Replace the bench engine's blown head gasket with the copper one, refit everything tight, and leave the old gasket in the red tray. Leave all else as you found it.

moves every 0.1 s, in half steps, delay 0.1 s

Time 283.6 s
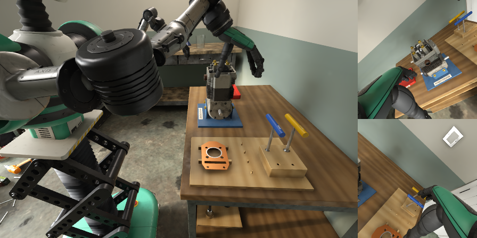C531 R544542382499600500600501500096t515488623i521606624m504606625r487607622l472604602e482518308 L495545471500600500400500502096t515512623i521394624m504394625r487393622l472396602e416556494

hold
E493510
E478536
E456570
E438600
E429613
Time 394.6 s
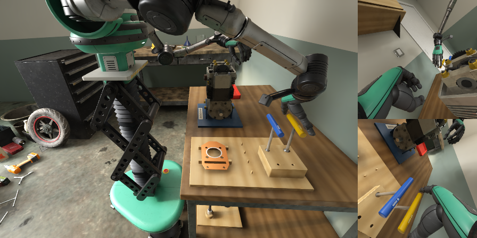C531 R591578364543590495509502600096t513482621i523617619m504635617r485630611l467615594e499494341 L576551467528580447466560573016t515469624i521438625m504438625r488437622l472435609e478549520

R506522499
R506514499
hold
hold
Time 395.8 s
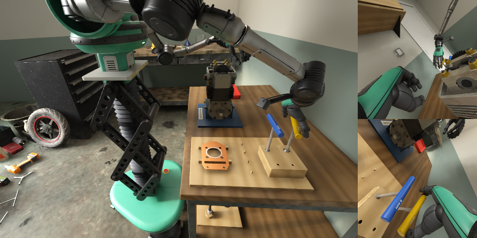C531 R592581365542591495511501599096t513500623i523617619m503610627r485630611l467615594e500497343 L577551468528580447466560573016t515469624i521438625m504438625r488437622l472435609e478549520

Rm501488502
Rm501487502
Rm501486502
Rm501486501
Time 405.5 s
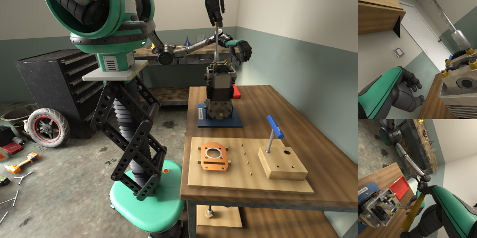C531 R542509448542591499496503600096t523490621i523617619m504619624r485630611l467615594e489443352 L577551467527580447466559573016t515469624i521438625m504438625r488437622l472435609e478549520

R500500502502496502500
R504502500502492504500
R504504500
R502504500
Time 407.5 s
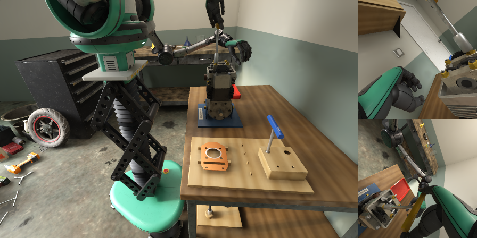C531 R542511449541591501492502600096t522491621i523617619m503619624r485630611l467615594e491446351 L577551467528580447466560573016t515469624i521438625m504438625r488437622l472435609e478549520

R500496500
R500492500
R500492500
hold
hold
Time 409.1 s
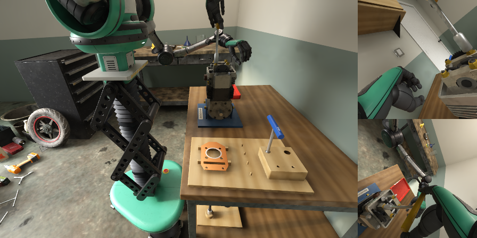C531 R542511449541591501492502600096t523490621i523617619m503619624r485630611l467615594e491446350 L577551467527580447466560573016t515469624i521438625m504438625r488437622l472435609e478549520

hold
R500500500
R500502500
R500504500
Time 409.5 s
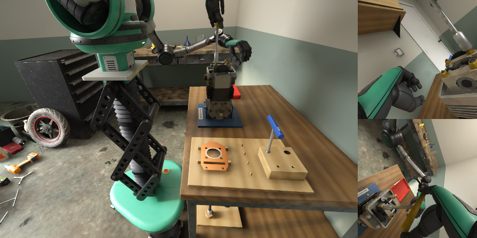C531 R542511449541591501492502600096t523490621i523617619m503619624r485630611l467615594e491446350 L577551467528580447466560573016t515469624i521438625m504438625r488437622l472435609e478549520

R498504500
R498504500
hold
hold
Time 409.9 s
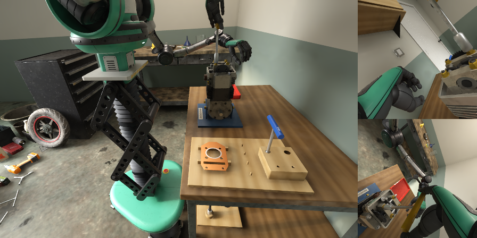C531 R542511449541591501492502600096t522490621i523617619m503619624r485630611l467615594e491446350 L577551467528580447466560573016t515469624i521438625m504438625r488437622l472435609e478549520

hold
R500496500
R500492500
hold
R500494500
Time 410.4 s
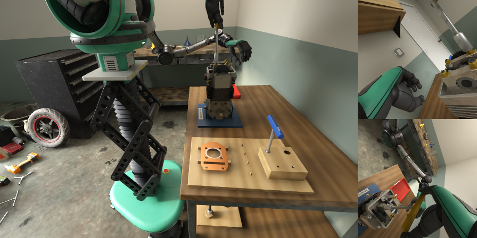C531 R542511449541591501492502600096t523490621i523617619m503619624r485630611l467615594e490446350 L577551467527580447466560573016t515469624i521438625m504438625r488437622l472435609e478549520

hold
R498500500
hold
R500504500
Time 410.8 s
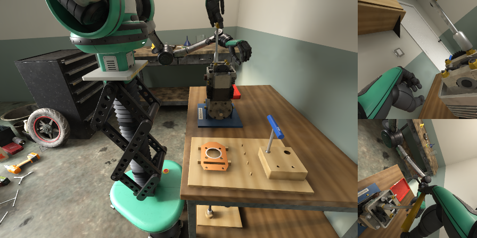C531 R542511449541591501492502600096t523490621i523617619m503619624r485630611l467615594e490446350 L577551467528580447466560573016t515469624i521438625m504438625r488437622l472435609e478549520

R500504500
R500504500
R498502500
hold
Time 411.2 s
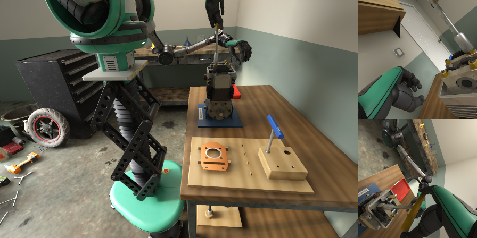C531 R542512449541591501492502600096t523490621i523617619m503619624r485630611l467615594e491446351 L577551467528580447466560573016t515469624i521438625m504438625r488437622l472435609e478549520

hold
hold
R500502500
R500506500500496500500
R500506500500480500500
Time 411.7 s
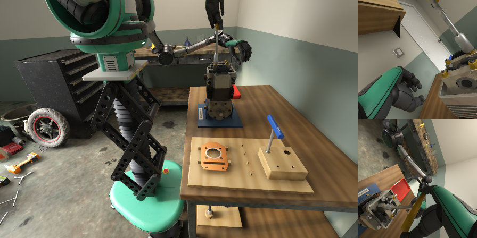C531 R542512449541591501492502600096t523490621i523617619m503619624r485630611l467615594e491446351 L577551467528580447466560573016t515469624i521438625m504438625r488437622l472435609e478549520

R502504498500462500500
R502502498500452502500
R502502498498450500500
R500502500498450500500
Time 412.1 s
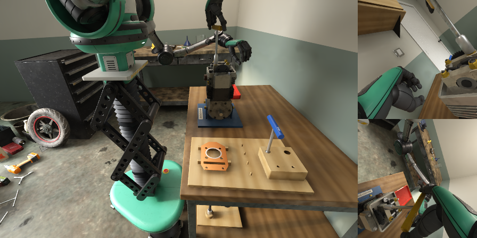C531 R542513449539592512467502594096t523490621i523617619m503619624r485630611l467615594e495456347 L577551467528580447466560573016t515469624i521438625m504438625r488437622l472435609e478549520

R498502500498450500500
R500502500500450500500
R502500500500450500500
R502500500500450500500
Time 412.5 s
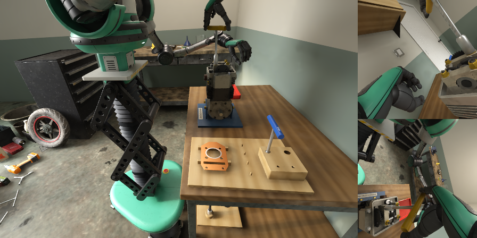C531 R542513450531591526433502575096t523490621i523617619m503619624r485630611l467615594e502468350 L577551467528580447466560573016t515469624i521438625m504438625r488437622l472435609e478549520

R500500500498454500500
R498500502498470500500
hold
hold
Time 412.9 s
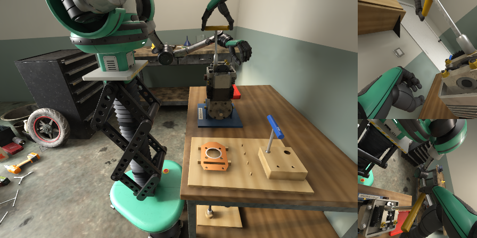C531 R541513450525592532419502558096t522490621i523617619m503618625r485630611l467615594e505471355 L577551468527580447466560573016t515469624i521438625m504438625r488437622l472435609e478549520

hold
Rt512497498i501509494m500510496
Rt513487496m501519490
Rt506484495i501508494m501520489
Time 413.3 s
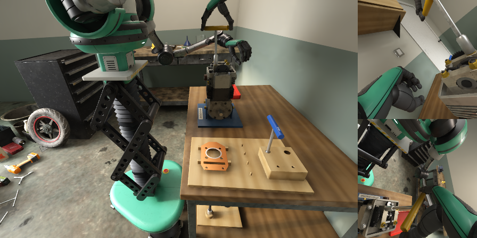C531 R541513450525592531419502558096t529489620i523620617m503623623r485630611l467615594e505471355 L577551467528580447466560573016t515469624i521438625m504438625r488437622l472435609e478549520

R500502500t494486497i501508495m501515491
Rt487492498m500502499
Rt488495498m500496502
Rt492496498m500495504
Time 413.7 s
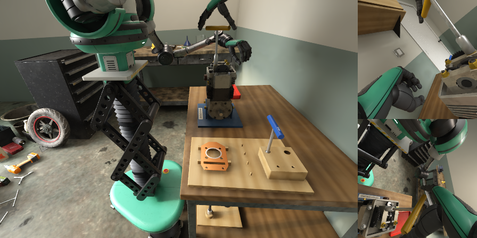C531 R541513450525592531419502558096t522472616i524627613m504638615r485630611l467615594e505471355 L577551467528580447466560573016t515469624i521438625m504438625r488437622l472435609e478549520

R500498500t496498499m500497502
hold
hold
R511494511507522507500
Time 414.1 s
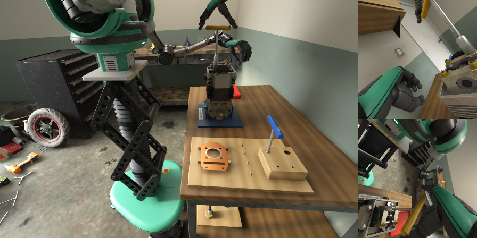C531 R541513450525592531419502558096t518474617i524628612m504635617r485630611l467615594e505471355 L577551467528580447466560573016t515469624i521438625m504438625r488437622l472435609e478549520

R518488518511546515500
R507488507516564523500
R490490495518570524500
R483488508518572524500t499496497
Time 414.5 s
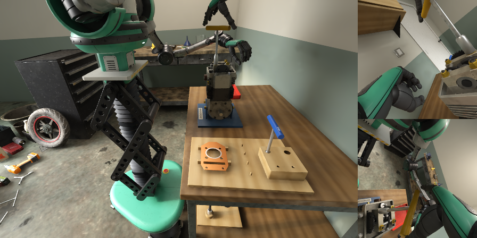C531 R543511452525592530448487584096t518474617i524628612m504635617r485630611l467615594e501470348 L577552468527580447466560573016t515469624i521438625m504438625r488437622l472435609e478549520

R489486531518570522500
R520486544516558519500t499497498
R552492545511542515500
R566496558505522510500
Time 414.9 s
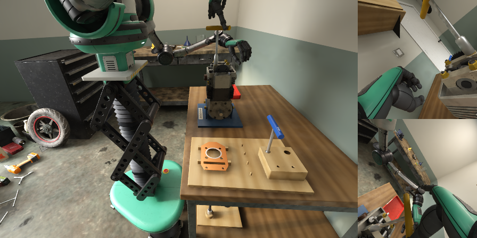C531 R546509458524593529488473596096t517470614i524628612m504635617r485630611l467615594e499463348 L576551467528580447466560573016t515469624i521438625m504438625r488437622l472435609e478549520

R553498576502508502500
R516498589
R478498590
R440498572
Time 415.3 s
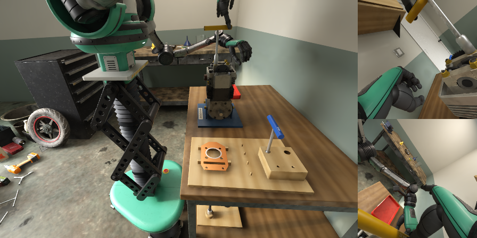C531 R551509474523593529492472596096t517469614i524628612m504635617r485630611l467615594e505461363 L577552467527580447466559573016t515469624i521438625m504438625r488437622l472435609e478549520

R416498544
R408498500
R415498470t501500500
R447498467t502500499
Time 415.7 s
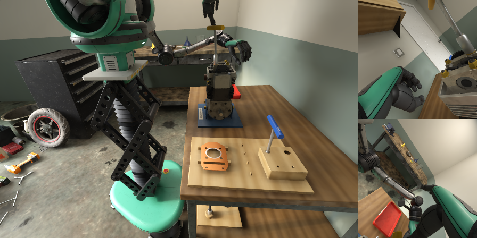C531 R536509478524593529492473596096t516469614i524628612m504635617r485630611l467615594e502453365 L577551468527580447466560573016t515469624i521438625m504438625r488437622l472435609e478549520

R478500484500500502500t504500499
Rt502500500
Rt505499500
Rt505499500
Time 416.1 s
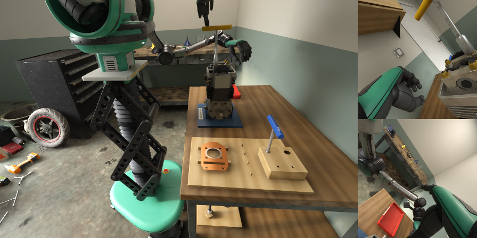C531 R531509475524593529492472596096t519470614i524628612m504635617r485630611l467615594e498449361 L577551467528580447466560573016t515469624i521438625m504438625r488437622l472435609e478549520

Rt498500500
R497498492t495500500
R495498466t495500500
R498500436
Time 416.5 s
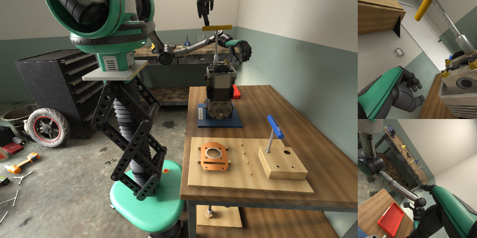C531 R531509473524593529492472596096t518470614i524628612m504635617r485630611l467615594e497450359 L577551468528580447466560573016t515469624i521438625m504438625r488437622l472435609e478549520

R521500418t498500500
R549502423t498499499
R578500451t502499499
R591502488t505498499
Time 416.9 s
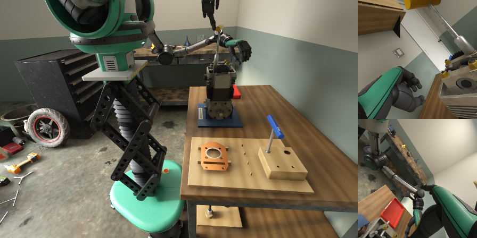C531 R539509459524593529492472596096t517470614i524628612m504635617r485630611l467615594e496458347 L576551467528580447466559573016t515469624i521438625m504438625r488437622l472435609e478549520

R587500530t505498499
R568500564t505499499
R532498585t505500499
R494498593t505501500
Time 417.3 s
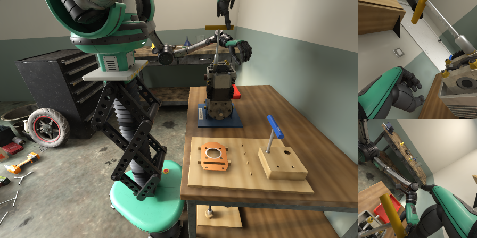C531 R553509469523593529492472596096t525468613i524628612m504635617r485630611l467615594e504463360 L577552468527580447466559573016t515469624i521438625m504438625r488437622l472435609e478549520

R453498581t505501501
R427498557t506502502
R409498518t504502501
R410498480t495501500
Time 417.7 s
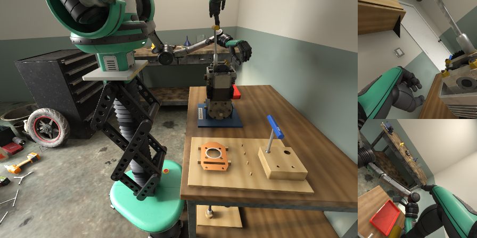C531 R543509481523593529492472596096t531471615i524628612m504635617r485630611l467615594e504457367 L577551468527580447466560573016t515469624i521438625m504438625r488437622l472435609e478549520

R429498442t492498498
R457498420t499497498
R498498410t506497498
R534500413t505498499
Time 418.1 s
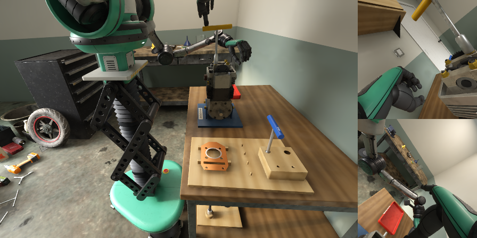C531 R531508469524592529492472596096t526469614i524628612m504635617r485630611l467615594e496449358 L576551468528580447466560573016t515469624i521438625m504438625r488437622l472435609e478549520

R569502438t498499500
R588500470t495499500
R590500514t494500500
R579500549t495500499
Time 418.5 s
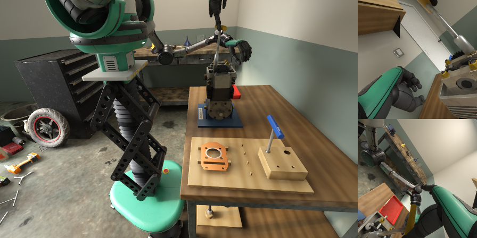C531 R547508460523593529492472596096t526468613i524628612m504635617r485630611l467615594e499460350 L577551467528580447466559573016t515469624i521438625m504438625r488437622l472435609e478549520

R547500578t497500500
R514498589t504500500
R470496587t507501501
R438496570t503502501
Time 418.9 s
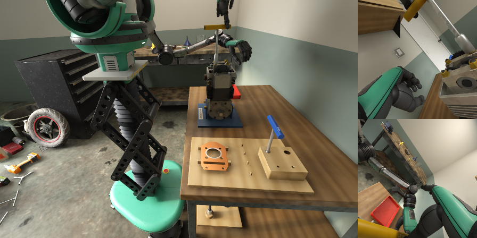C531 R551508476523593529492472596096t528468613i524628612m504635617r485630611l467615594e505460365 L577552468527580447466559573016t515469624i521438625m504438625r488437622l472435609e478549520

R413498534t498502502
R407498498t497502501
R420498457t498500500
R441498429t498499499
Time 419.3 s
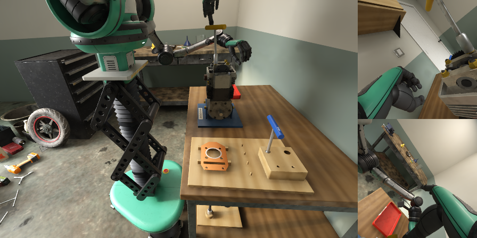C531 R536508479524593529492472596096t525471615i524628612m504635617r485630611l467615594e501451366 L577551468527580447466560573016t515469624i521438625m504438625r488437622l472435609e478549520

R480500411t501499499e470514412
R518500408t501499499
R556500427t502499499
R582500452t501498499
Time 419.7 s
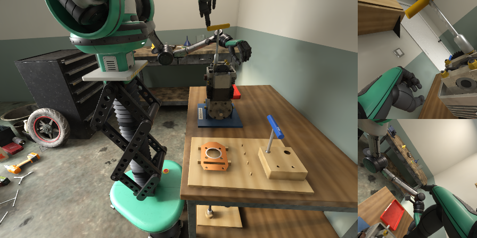C531 R536508461524592529492472596096t526471615i524628612m504635617r485630611l467615594e495454348 L576551467528580447466560573016t515469624i521438625m504438625r488437622l472435609e478549520

R590502496
R587500532t499499500
R562498567t496499500
R532498585t494500500
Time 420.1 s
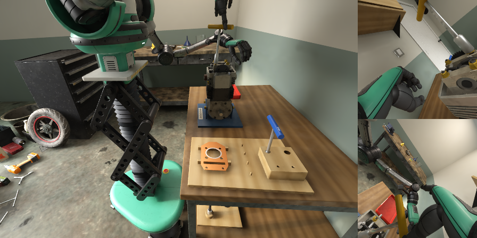C531 R551508463523593529492472596096t527469614i524628612m504635617r485630611l467615594e500461352 L577551467528580447466559573016t515469624i521438625m504438625r488437622l472435609e478549520

R488498589t492500499
R453498579t494500499
R422496549t501500500
R407498516t507500501
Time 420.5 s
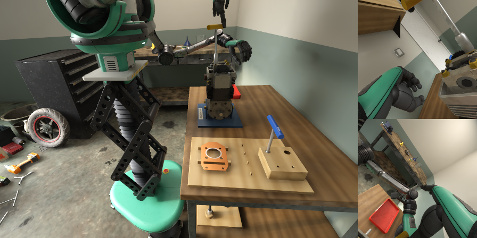C531 R547508479523593529492472596096t518469613i524628612m504635617r485630611l467615594e505458366 L577552468527580447466559573016t515469624i521438625m504438625r488437622l472435609e478549520

R411498474
R427498444t499500500
R458498432t492500499
R484500435t494499498
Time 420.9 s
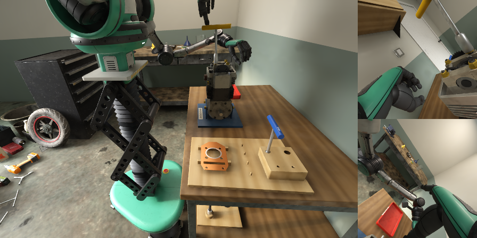C531 R531508472524593529492472596096t520470615i524628612m504635617r485630611l467615594e496448358 L576551468528580447466560573016t515469624i521438625m504438625r488437622l472435609e478549520

R502502452t502499499
R507498469t509498499
R501484488t510498499
R492470499498502500500t503498499
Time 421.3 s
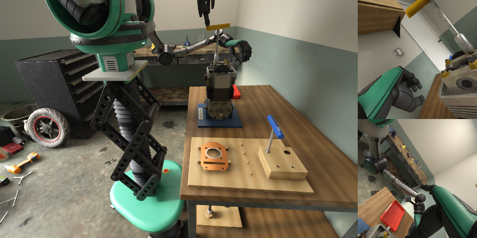C531 R531508465524593529492472596096t525469614i524628612m504635617r485630611l467615594e494450352 L577551467527580447466560573016t515469624i521438625m504438625r488437622l472435609e478549520

R494456501496510498500t497499500
R501456492490522499500t500499500
R511472483482540500500t504499499
R516496476476554498500t506499499
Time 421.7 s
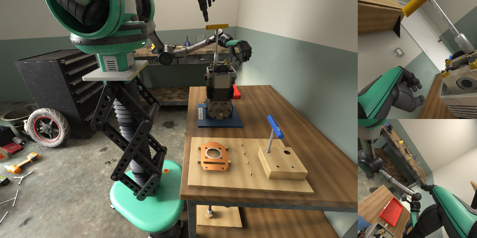C531 R531500463527594522502476597096t526470615i524628612m504635617r485630611l467615594e488442353 L577551467527580447466560573016t515469624i521438625m504438625r488437622l472435609e478549520

R521508470472562497500
R525512468471566495500
R526508472478554496500
R517504484488528497500
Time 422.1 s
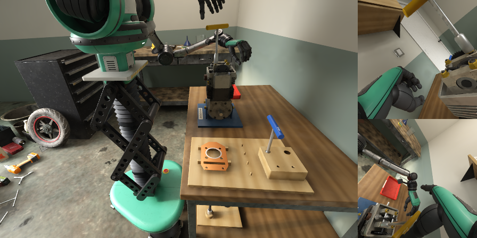C531 R536502456532594489545495589096t531469614i524628612m504635617r485630611l467615594e462417383 L576551468528580447466560573016t515469624i521438625m504438625r488437622l472435609e478549520

R507500493
R504500496498500500500
R502500496
hold
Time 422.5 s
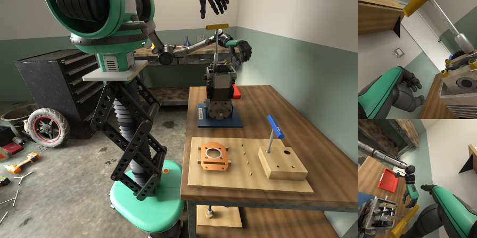C531 R538502454531594486548497588096t531469614i524628612m504635617r485630611l467615594e460417386 L577551467527580447466559573016t515469624i521438625m504438625r488437622l472435609e478549520

hold
hold
hold
R500500500
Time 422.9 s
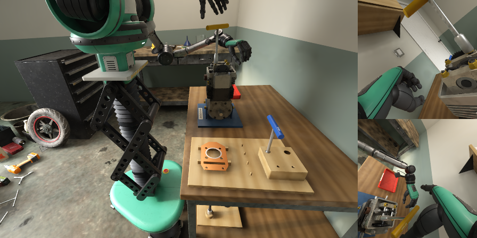C531 R537502455532594486548497588096t531469614i524628612m504635617r485630611l467615594e460417386 L576551468528580447466560573016t515469624i521438625m504438625r488437622l472435609e478549520

hold
hold
hold
hold
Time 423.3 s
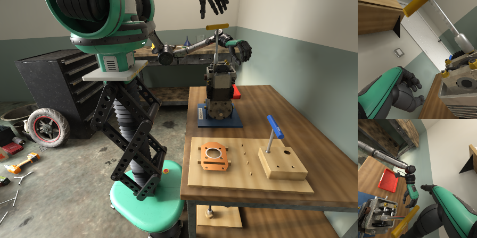C531 R537502455532594486548497588096t531469614i524628612m504635617r485630611l467615594e460417386 L577551467528580447466560573016t515469624i521438625m504438625r488437622l472435609e478549520

R500486500500494500500
R500472498500488500500
R502458498500482500500
R502454498500480500500
R500468498500486500500
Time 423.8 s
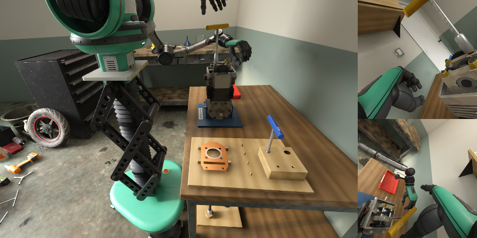C531 R537496455533594489540497592096t531469614i524628612m504635617r485630611l467615594e464418377 L577551468528580447466560573016t515469624i521438625m504438625r488437622l472435609e478549520

R500486498
hold
hold
R498500502502500500500
